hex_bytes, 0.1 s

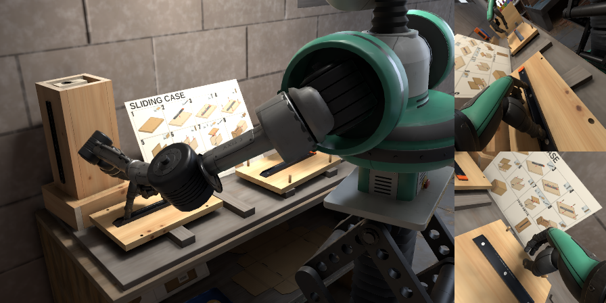R 150 497 1303, 0 100 0, -90 0 43, 13, tips 15 33 124, 24 61 125, 7 61 125, -10 40 66, -22 39 59. L -220 563 997, 1 100 1, -75 2 -67, 72, tips 15 13 123, 15 -106 124, 6 -44 74, -10 -40 66, -21 -39 59. Base. Camera 1454, -1 38 92, 100 3 0

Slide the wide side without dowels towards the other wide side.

800800800800800800DD880080080080080080080080080080080080080080080085A7F68008018007F13F6800800800800800800800800800800800800800800800800800800
